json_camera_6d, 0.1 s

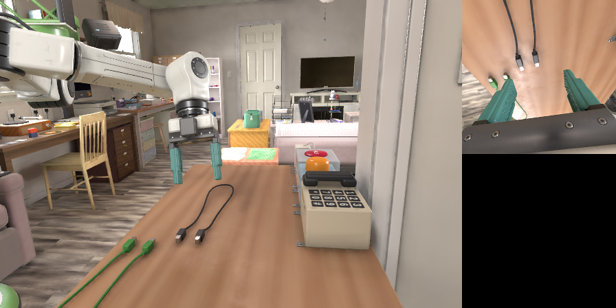R -69 46 640, 10 99 -14, 98 -12 -16, 74. Base. Camera 1171, -3 -97 -24
{"arm": {"position": [-0.069, 0.046, 0.640], "rotation": [0.177, 0.122, 0.977, 0.980, -0.118, -0.163], "gripper": 0.074}, "base": [0.000, 0.000, 0.000]}

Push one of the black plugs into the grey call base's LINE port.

{"arm": {"position": [-0.080, 0.071, 0.627], "rotation": [0.220, 0.045, 0.974, 0.949, -0.239, -0.204], "gripper": 0.038}, "base": [0.000, 0.000, 0.000]}
